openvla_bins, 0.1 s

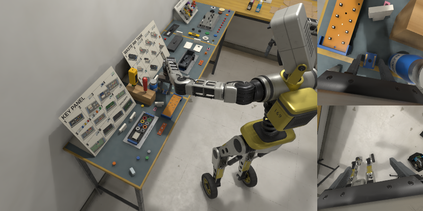R 712 -326 1330, -2 62 78, 96 -20 18, 110. L 44 -99 1475, -13 84 53, -94 -28 20, 49. Base. Camera 1960, 2 -62 -78

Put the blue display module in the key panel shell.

128 128 128 128 128 128 255 128 128 128 128 127 129 97 128 128 128
